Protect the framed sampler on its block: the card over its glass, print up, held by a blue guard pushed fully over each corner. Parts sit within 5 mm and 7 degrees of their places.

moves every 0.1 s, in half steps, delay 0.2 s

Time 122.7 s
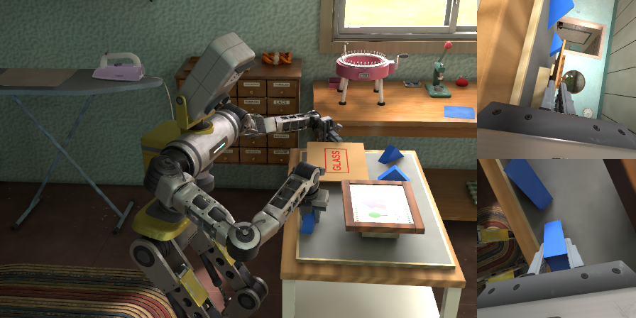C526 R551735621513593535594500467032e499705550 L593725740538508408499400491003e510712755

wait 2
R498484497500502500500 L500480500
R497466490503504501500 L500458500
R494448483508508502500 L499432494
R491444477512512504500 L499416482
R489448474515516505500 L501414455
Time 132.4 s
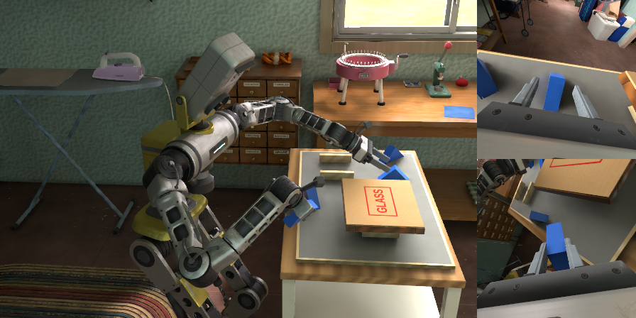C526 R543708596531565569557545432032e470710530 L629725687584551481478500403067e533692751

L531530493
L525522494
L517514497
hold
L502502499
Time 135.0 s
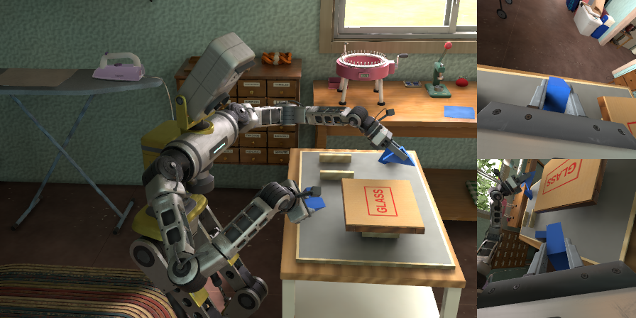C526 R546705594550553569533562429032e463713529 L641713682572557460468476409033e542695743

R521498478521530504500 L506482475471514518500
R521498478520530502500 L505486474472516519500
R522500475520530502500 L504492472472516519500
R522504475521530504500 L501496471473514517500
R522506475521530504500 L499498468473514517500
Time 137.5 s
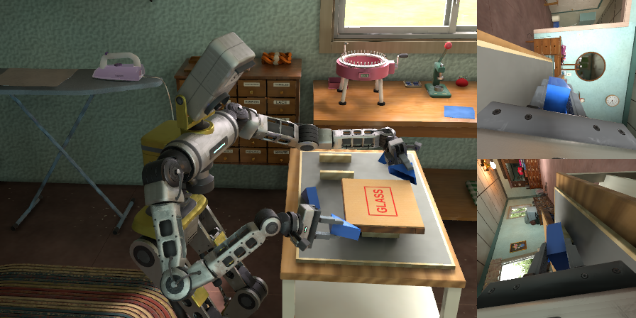C526 R566715577593528525476595481032e454734545 L637716655515516402475405481033e557705712

R507510503505500492500 L495512489494500509500
R504510502510500489500 L498510492489500513500
R505508504514500484500 L497508490485500518500
R506508506515500479500 L495506489483500522500
R506508506519500477500 L494504487481500523500
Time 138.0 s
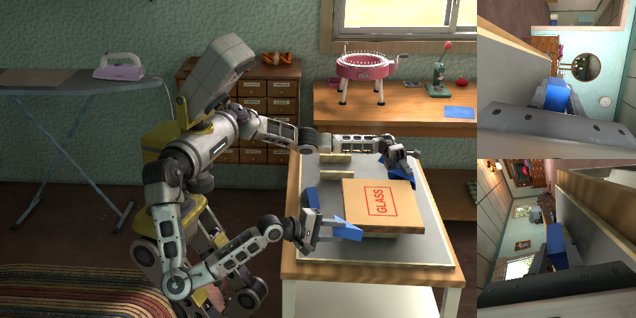C526 R568718579594521526482597486032e454737548 L636719651514511402483402486033e556708710

R509508506517500478500 L492502484484500519500
R512506509513500483500 L492502479489500513500
R518504515506500491500 L493500474495500508500
R524502520 L492500467
R524500520e527506514 L490500469
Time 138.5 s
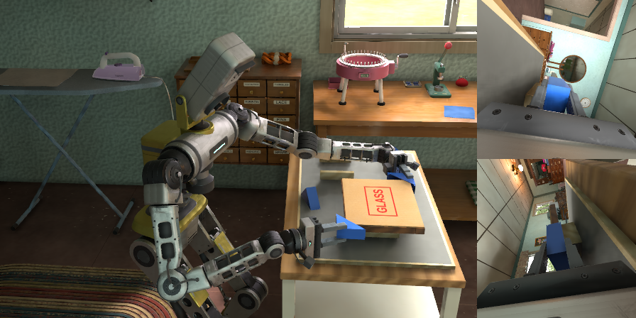C526 R571719581596500528500600499032e450740553 L634720647513501401500400499033e556711706

R519500516 L490498471
R514500512 L490498480
R511500510 L490498487
R509500506 L493498492
hold
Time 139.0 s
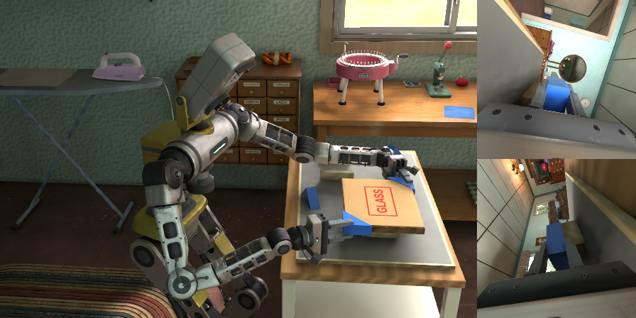C526 R576719585596500528500600500032e456742557 L632720640513500401500400500033e554715706

R504500502 L494500494
hold
hold
L496498493
R504500502500502500534 L496498493500502500533
hold
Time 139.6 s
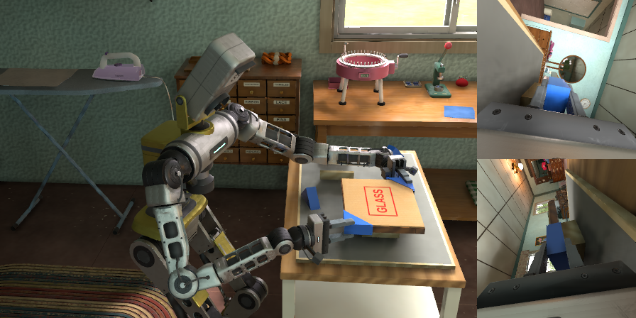C526 R577719586596500529500600500032e457742557 L632720640514500401500400500033e553716707

hold
hold
R499500498 L499502503
R492500498497500507500 L499502510508500502500
R482500494494500518500 L498500520518500503500
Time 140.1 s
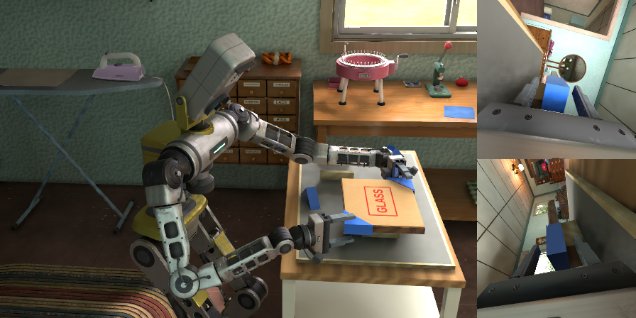C526 R577720586596500528500600500066e457742558 L631719639513500401500400500066e553716707

R463500490492500526500 L496498535525500503500
R448500485492500529500 L494500553530500503500
R440496485488498523500 L493498565530498503500
R440492490486494511500 L491494566525496503500
R459484502479488496500e469474456 L494490548523494503500
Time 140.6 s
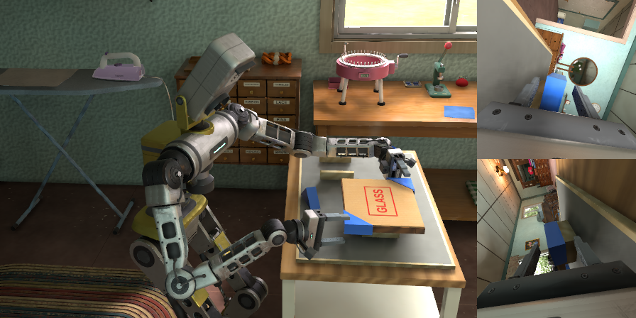C526 R570720584595517527484599495066e455742556 L630720646513517402502401483066e552712715

R482480516476482487500 L497486530523492503500
R492478526474480481500 L499484522523492503500
R492478533474478481500 L498486524523492503500
R490480541474476481500 L500486531522490501500
R489482544474476481500 L500486535522490501500
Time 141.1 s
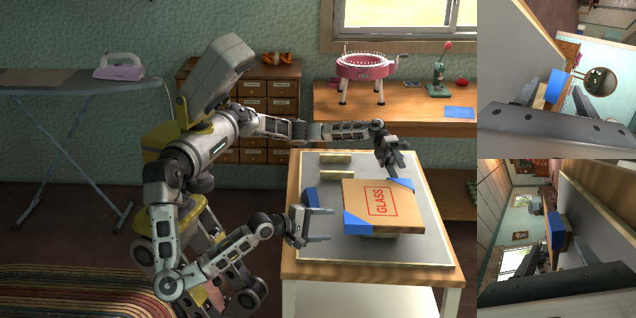C526 R561715586592520534489596474066e449736546 L629717658518539410507408462066e550706727

R490484548475476482500 L499488540523490503500
R489486551476476484500 L498488543523490503500
R488488554476474484500 L500490547523490503500
R489490556478472483500e526468473 L502490550521490504500
R491492555480472482500e531466474 L502492553521490504500
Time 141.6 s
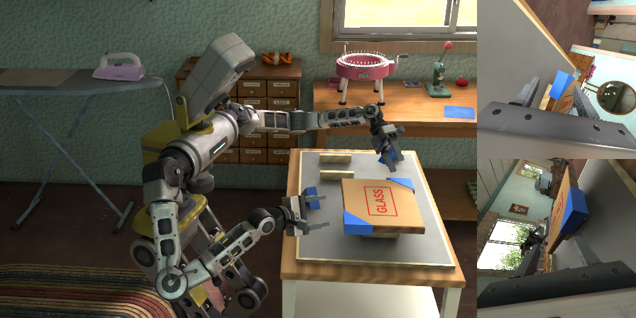C526 R558711598586515550513587452066e452730540 L629713668525557422512418444066e549698734

R491494555478472483500 L501492556521490504500
R491494555480472482500 L504494556524490504500
R492496552481470484500 L505494558524490504500
R494498548481470484500 L506496557521490504500
R496500547481470484500 L506496557521490504500
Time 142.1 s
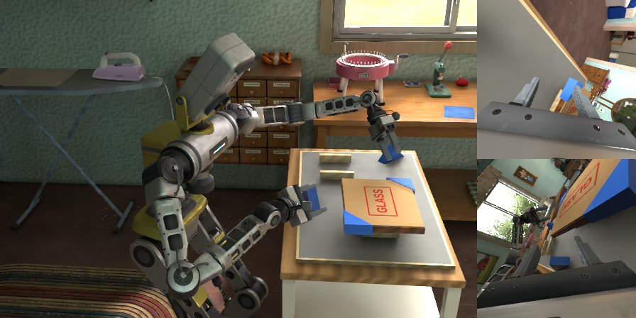C526 R556709613573514567539572443066e460722534 L629711682530572437521431431066e547692738

R496502544482470483500 L506498557522490505500
R496502540484468482500 L508498559522490505500
R498504539484468482500 L508500556522490505500
R500506535484468482500 L510502555522492505500
R502506529486468481500 L512502551520492506500
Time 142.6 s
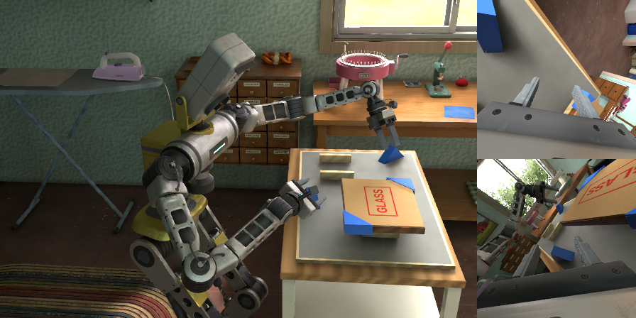C526 R554709625554516582565554447066e471716534 L631710697531584456530447421066e548687739

R501508525486468481500 L512502551522490505500
R500508523486468481500 L511504549522490505500
R502508522486470481500 L511504545522490505500
R504510518488470479500 L512506542523490507500
R504512514489468478500 L511508540523490507500
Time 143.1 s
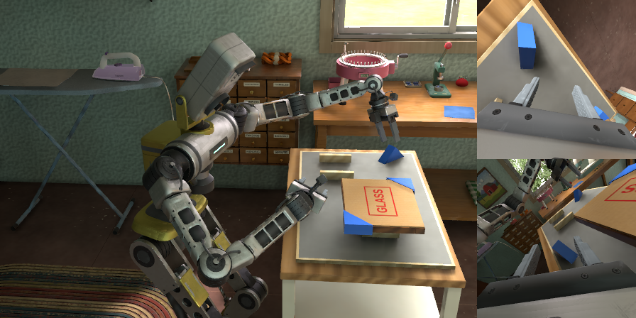C526 R555711633529521593588533465066e482718543 L634711713529593478541467415066e551684735

R503512510489468478500 L510508536520490506500
R503512510489470478500 L509508534520492506500
R502514508490470480500 L509510530521492508500
R501518509493470481500 L509514527520492506500
R501516506494476483500 L508514521518492506500
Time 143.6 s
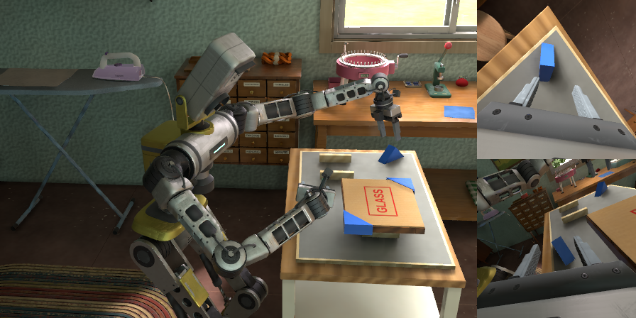C526 R556714636509527596598514487066e490717549 L637713722525597497549485414066e555681730

R500514504494484487500 L505514516514494503500
R501510502496490493500 L502508508508498502500
R501504502498496497500 L500506504
hold
R500500500
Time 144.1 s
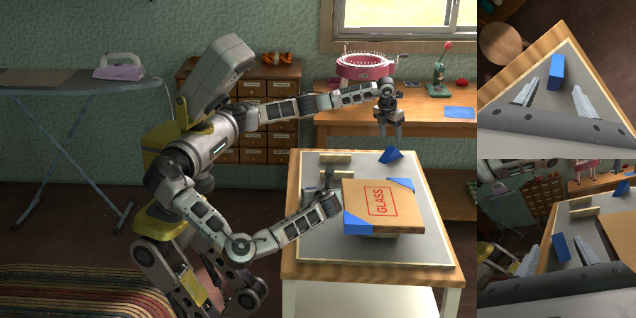C526 R556718638494532595600501506066e496715555 L638716727520597512554499416066e557680725

R500502500500500500500
hold
L500502500
R498508513 L503512501
R498518527 L507526503
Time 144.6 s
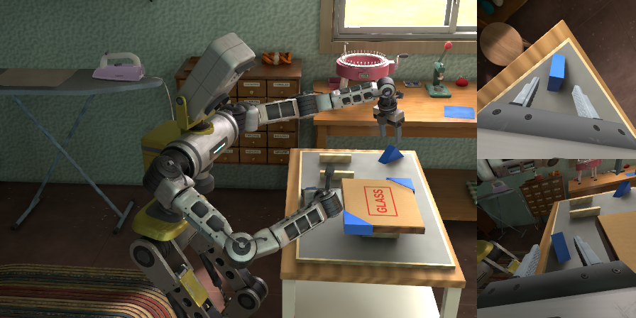C526 R556718638494532595600500507066e496715555 L638716727520597512554500416066e557680725

R498530546 L510542505
R497536556 L511552507
R496536554500498500500 L510550505503500501500
R498530546 L509542504
R498528543 L508538505
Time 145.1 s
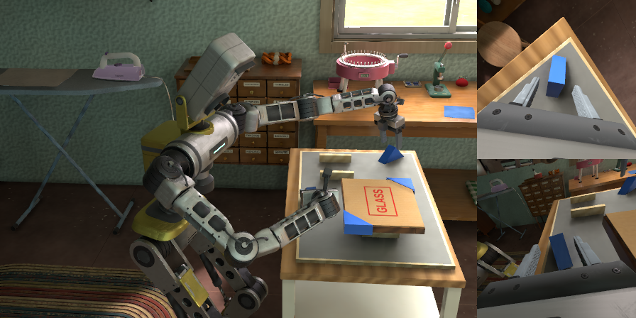C526 R555724647494532595600500507066e497718559 L640724728520597512554500416066e558683724

R496524540 L508536505
R497520530 L507528503
R500512519 L504518502
R501506509
L500502500
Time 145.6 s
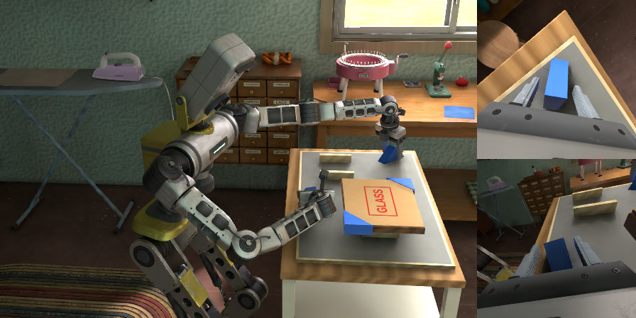C526 R555731657493532595600500508066e498721567 L642734729519597513554501416066e559685720

hold
R499500498500500500460 L500500500500500500460
R499500498500500500460 L500500500500500500460
R500500500500500500460 L500500500500500500460
R500500500500500500463
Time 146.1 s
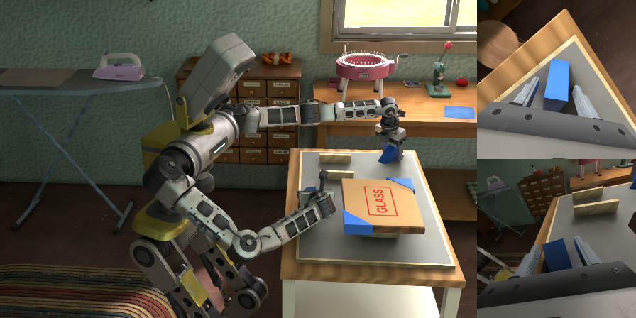C526 R555731659493532595600500507066e498722567 L642735729519597513554501416066e560686720

hold
L500500500500500500460
L500500500500500500490
L500500500500500500490
L500500500500500500490
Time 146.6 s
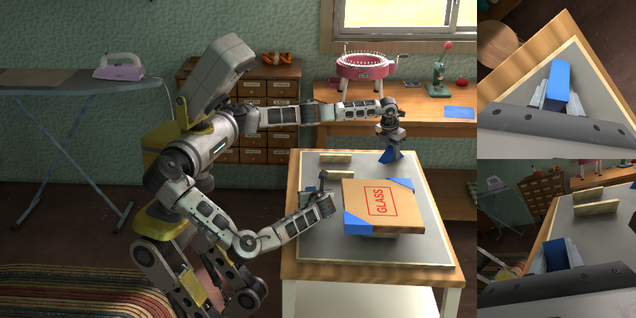C526 R554731658493532595600500507032e498722567 L642736729519597513554501416033e560686720

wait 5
R500478496500502500500 L500482496
R497454488500504500500 L498464492499500498500
R490432468501512497500 L493442481497502499500
R486424450503522493500 L491432470497506499500
R482430432505530492500 L488432453496508498500
R478444422506534494500 L485442444493510497500
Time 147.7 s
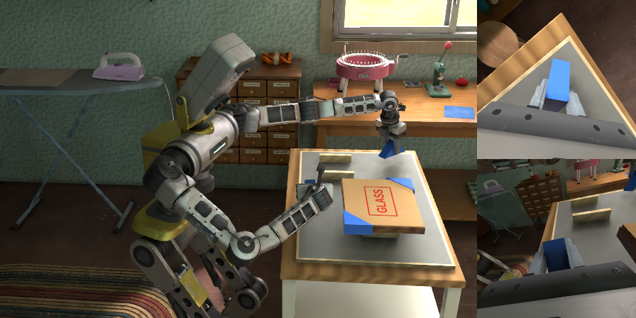C526 R553721654500532595600498501032e497719562 L642727727520597512553499415033e559684722

R480460425504534495500 L480454437493512497500
R484472435503532493500 L481462434493512497500
R490484457503528493500 L486476446493512497500
R497492476502520496500 L491486461495510499500
R499498491502512499500 L494494478496508500500
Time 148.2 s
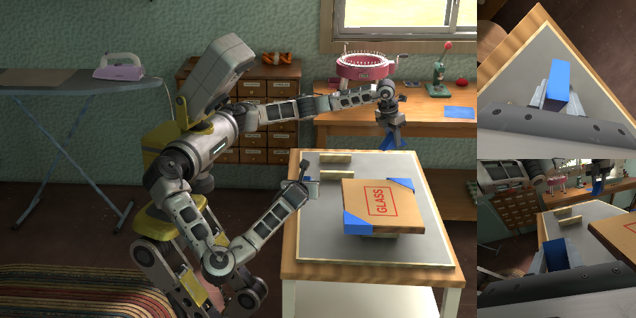C526 R549709635530527591595493471032e482717541 L637713711524597505544494410033e557682725

R500500496502506499500 L498498489
R499500498 L501500497497502499500
hold
L500500500
hold
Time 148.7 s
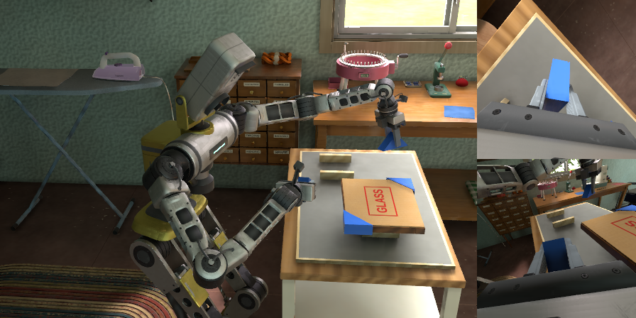C526 R548708633538525589592492463032e477717538 L636712707525597501539491409033e557682726

hold
B500500505
B500500515
B500500526
L499500503 B500500536
R501500502 L497500504 B500500545
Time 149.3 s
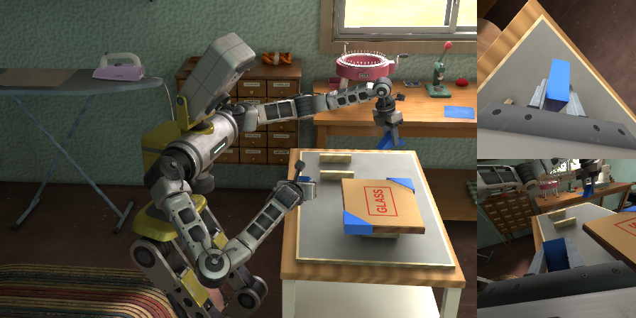C526 R549708636535525590594492466032e479717538 L634712712525597501542491410033e556682728

B500500554
L499500503 B500500561
B500500568
R498500501 B500500573
B500500578
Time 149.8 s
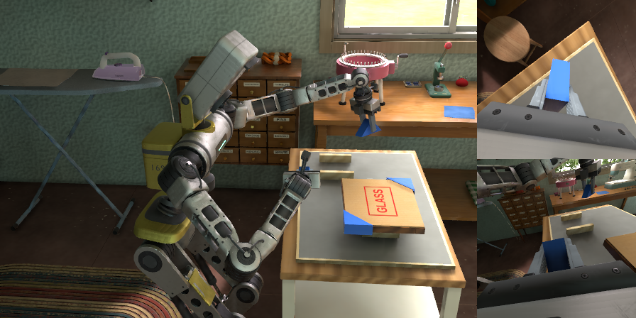C526 R549708656515526596599492487032e503717547 L616712749524597507560490421033e534682749

B500500580
L498498502 B500500581
R500500500 B500500581
B500500579
L500500498 B500500576
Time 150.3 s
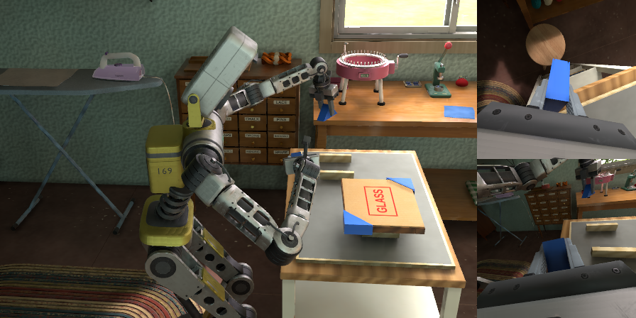C526 R543708681489526596599492513032e525717560 L583712788521597513579490440033e508682764

B500500571
B500500566
B500500559
L502500500 B500500551
B500500542
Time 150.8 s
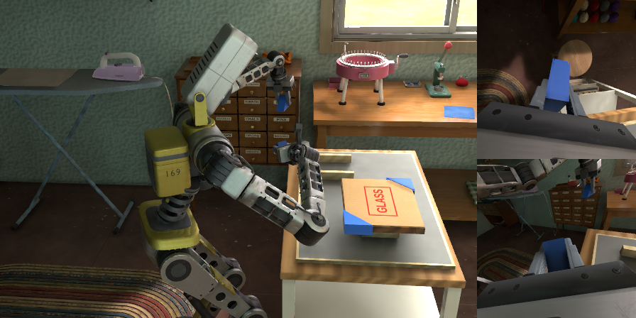C526 R531708703464526590592492539032e546717583 L541712817517597518592490463033e474682774

L502500499501500502500 B500500532
B500500521
R503500499 B500500511
R503500497 L503498497
hold
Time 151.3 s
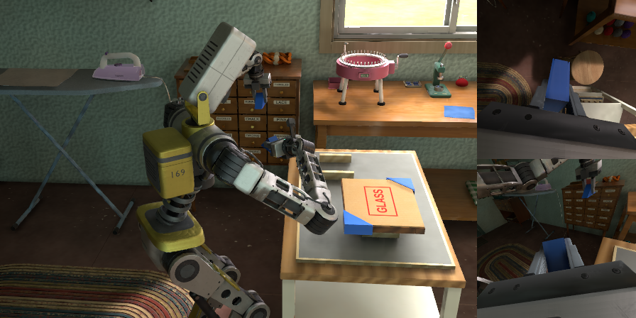C526 R523708712453526585586492550032e554717596 L519712826514597520596491475033e456682775

L503500499
hold
hold
hold
R504494495500506506500 L504496491496502494500
R510488491501512513500 L509494478492506486500
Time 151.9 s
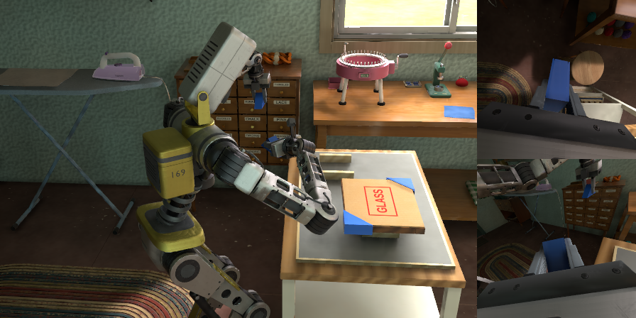C526 R524708711453526585586492550032e555717597 L519712826514597520596491475033e456682775

R518482481503520520500 L516490453488510481500
R527478469505524526500 L523490428486512475500
R539472455505526527500 L530488409486512475500
R549470439504526529500 L531490401485510477500
R560470427504526529500 L533494397486510480500
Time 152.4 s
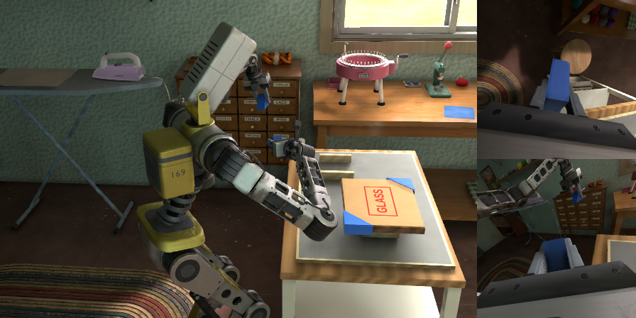C526 R528704706463517591593506536032e553718589 L523710814530595510592474469033e449684776

R566474416505526527500 L532496394487510482500
R568476410505524526500 L534496395489510485500
R568478410506520524500 L533496397490508486500
R568482410505518521500 L535498398490508486500
R571486409505518521500 L534498400490508486500
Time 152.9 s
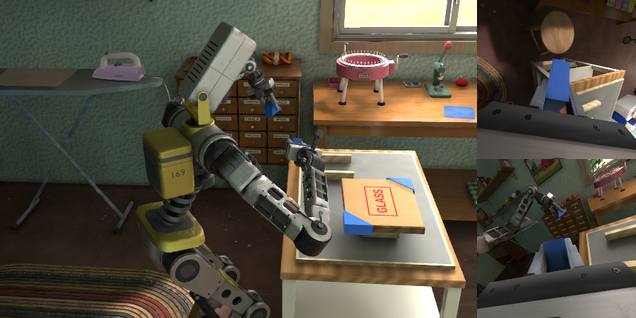C526 R545697685483506598595529515032e545712564 L532709787546589497583456465033e442688776

R572488407505518521500 L532498399490508486500
R572490407504518519500 L532498399492508486500
R570492407504516519500 L534500400492508486500
R570496407506516519500e445504470 L534500400492508486500
R572498406506516519500e450514481 L534500400492508488500
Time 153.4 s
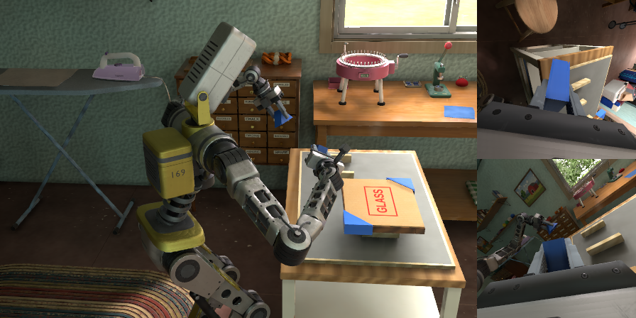C526 R563693660499501600589546501032e530705545 L541708759556582487574443464033e444692775

R572500406504516519500e458514486 L534500400492508488500
R572502406504516519500e467514492 L536500400492508486500
R571506403504516519500e474510494 L534502400492508486500
R571508403504516519500e481504495 L534502400490508486500
R571510403506516519500e491500496 L536502400490508488500
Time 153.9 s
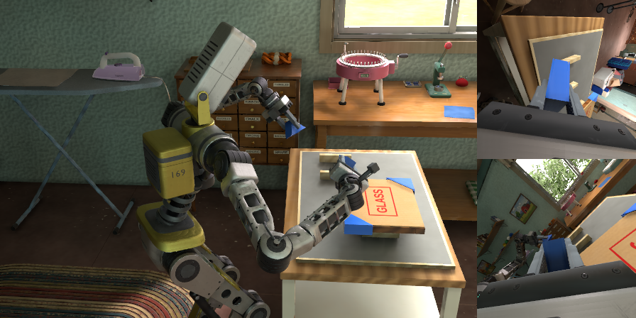C526 R584693633514499599578562490032e517707539 L551708730565572476563432463033e457699772

R570514405506516519500 L536502400492508488500
R570516405504516519500 L536502400492508486500
R570516407503516520500 L536504400491508484500
R570518407505518521500 L535504402491508484500
R569524409505518521500 L535506402490510486500e548530458
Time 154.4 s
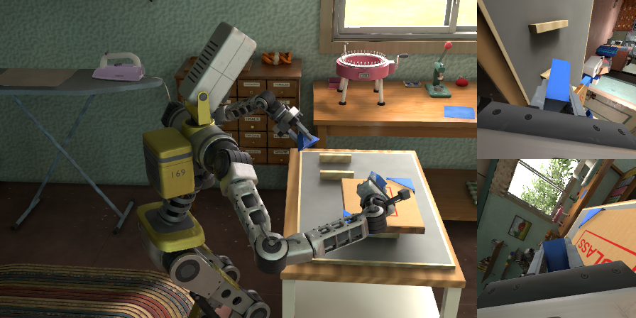C526 R601696610527498596565574483032e516707539 L559709706570563467553423465033e469705766

R567528408504518523500 L538506401489510485500e548528454
R567530408503518525500 L538508401487512482500
R566534410505520526500 L537510403488512481500
R562538417505522527500 L538512405486512480500
R556542427504522529500 L537516409484514479500
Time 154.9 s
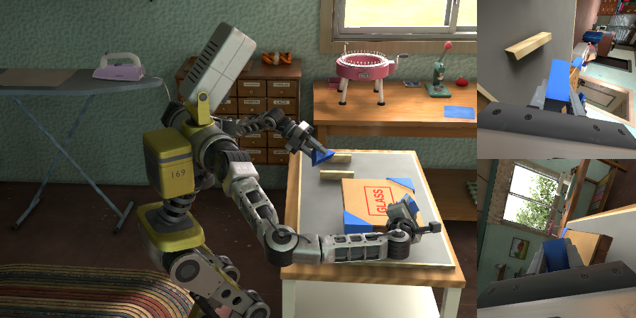C526 R619703585542502591544587478032e522701539 L569711679575548454537413469033e482714753

R540542447503518525500 L529518430488512481500e512530457
R526538465504514519500 L520520452492508486500e504520472
R513528482502508511500 L512514475495506492500e502512484
R507516492500504506500 L505508487e499506491
L501504496e499502497
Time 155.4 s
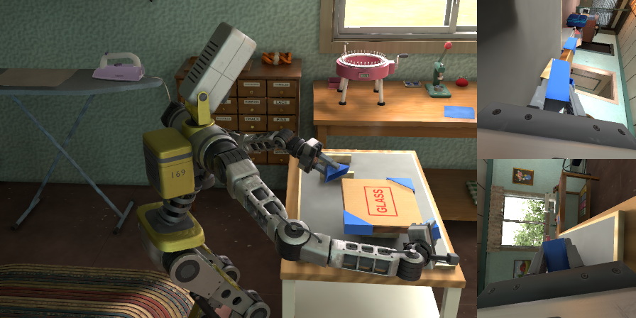C526 R630713570555509583521595476032e530700543 L577715660576531442520405475033e487723740

hold
hold
hold
R498502506 L503502497
R498504512 L507506492
R495510519 L511512487498500499500
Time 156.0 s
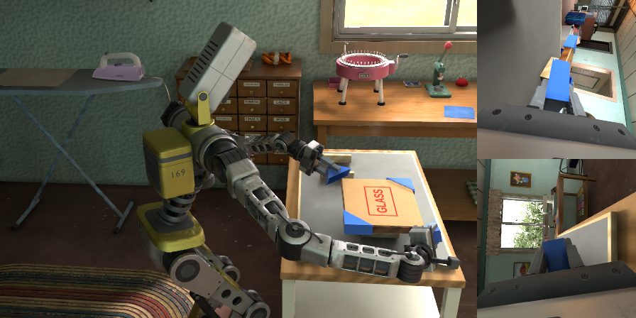C526 R630715570555510583519595476032e531700543 L578716659575530442519405476033e487724739

R495512524504500501500 L512514485497500497500
R495512518507500505500 L509512488494500493500
R498512510512500509500 L505510493488500491500
R497510507518500513500 L505508493482500487500
R496510511524500520500 L507504494477500481500
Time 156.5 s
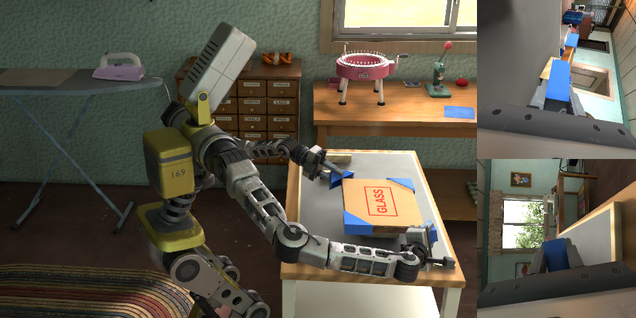C526 R629717574555509583517596479032e529702543 L580719656576526441516404479033e488726735

R496506511526500521500 L507502492476500480500
R496506516523500519500 L508502490477500483500
R495504524515500512500 L513500482485500488500
R492502533 L518500475
R491500535 L521500474
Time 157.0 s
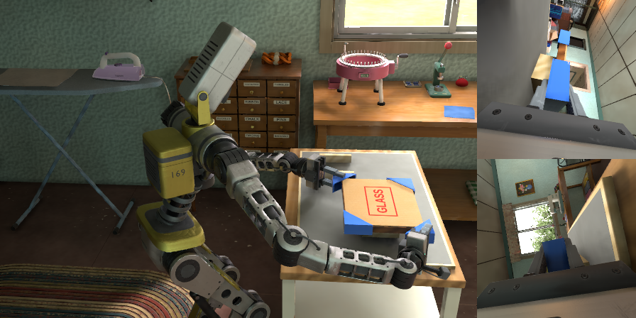C526 R628720578555501584501600499032e529705544 L582720654578501438501400499033e482733731

R492500531 L519500477
R493500523 L513500482
R492500516 L509500486
R494500511 L505500491
R495500507 L504500495
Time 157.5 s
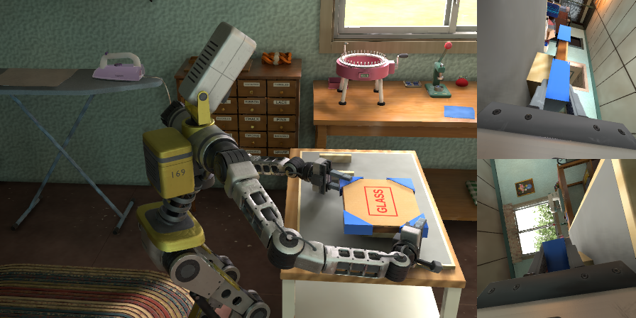C526 R626720586555500584500600500032e525706543 L587720647578500438500400499033e487733724

L502500494
hold
hold
R498500506500498500534 L502500494497500501533
hold
R499500502
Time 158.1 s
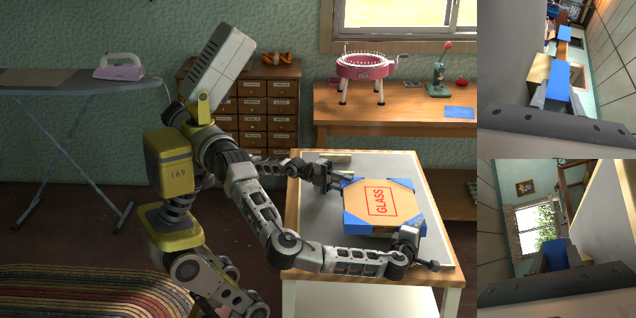C526 R626720586555500583500600500032e524706542 L587720647578500438499400499033e487732724

hold
R498500495497500501500 L497500503503500503500
R495500490492500505500 L492500505508500507500
R488500481483500511500 L482500514512500513500
R480498469477500515500 L472500524516500521500
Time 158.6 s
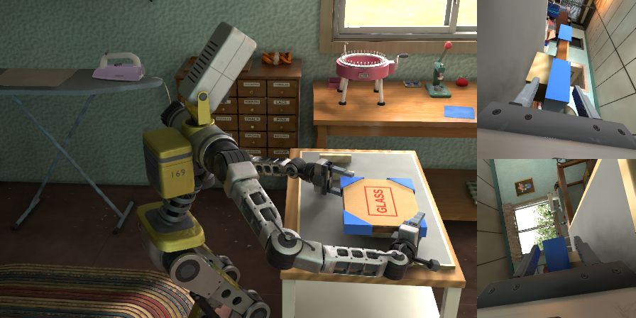C526 R625720587555501584500600499066e524706542 L587720647578501438501400500066e487733723

R473498460477500515500 L460500532517500523500
R465498450481500512500 L451498539514500518500
R464482448486500510500 L451482539510500512500
R470452454 L457450533506500507500
R477424465497500501500 L467424526e511474532
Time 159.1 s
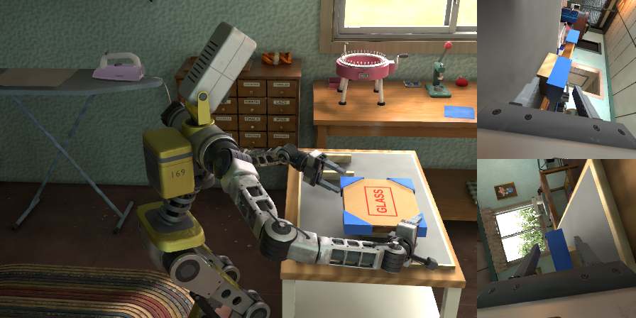C526 R619719578553521582489598482066e519694536 L579720654577521439517402487066e484732730

R483414472 L475414520e522466527
R486420480e493500497 L482420514e525466518
R492436486e500502500 L488436508
R497456492 L494458504
R499474497 L497476501
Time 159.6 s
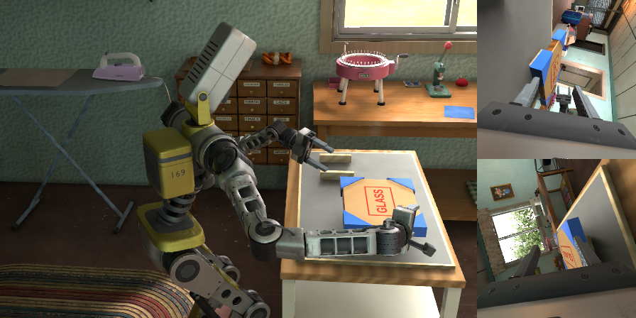C526 R613702568553526581486597478066e513693533 L570702660576525440520403484066e486726737

R498490499 L499488502500500500500
R500496500
hold
hold
hold
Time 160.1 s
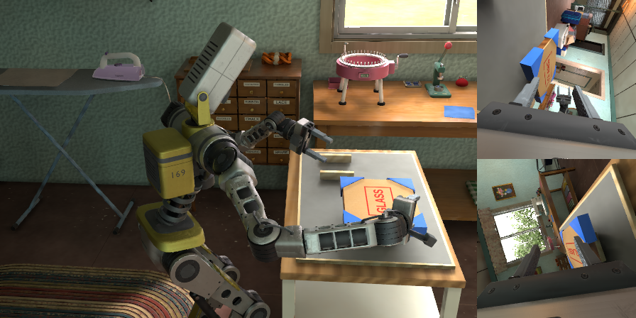C526 R613695567553526581486597478066e513693533 L569695661576526440520403484066e489723738

hold
hold
hold
hold
hold
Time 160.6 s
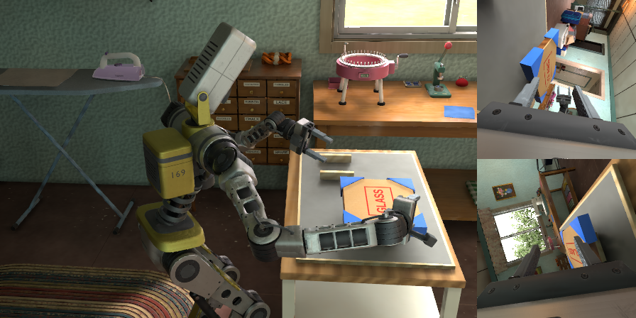C526 R613695567553525581486597479066e513693533 L569695661576525440520403484066e489723738

hold
hold
